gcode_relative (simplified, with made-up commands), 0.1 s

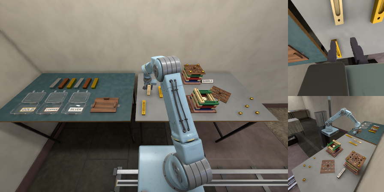R 643 154 111, -1 0 -100, -6 -100 0, 33. Base. Camera 18 184 713, 66 0 -75, 0 -100 0

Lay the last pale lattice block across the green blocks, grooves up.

G91 G1 X18.1 Y0.0 Z-9.3 A0.2 B-0.1 C-0.7 S33.1
